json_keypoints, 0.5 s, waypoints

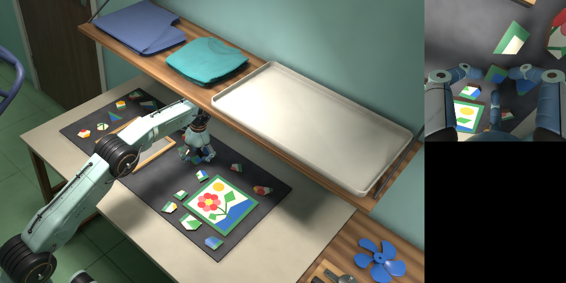R 658 -9 34, -1 0 -100, 98 -20 -1, 48, tips 0 -32 133, 28 16 133, -28 16 133. Base. Camera -186 -736 1178, 57 45 -69, 67 -74 7
{"arm": {"points": [659.7, -8.5, 154.2, 625.2, -1.8, 34.5, 691.7, -15.2, 33.8], "thumb": [0.0, -31.8, 133.2], "index": [27.6, 16.1, 133.1], "middle": [-27.6, 16.1, 133.1]}, "base": [0.0, 0.0, 0.000]}

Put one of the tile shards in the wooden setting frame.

{"arm": {"points": [660.5, -6.5, 127.4, 626.4, 0.6, 7.6, 693.4, -12.8, 7.2], "thumb": [0.0, -32.2, 133.7], "index": [27.9, 16.3, 133.2], "middle": [-27.8, 16.3, 133.2]}, "base": [0.0, 0.2, 0.000]}
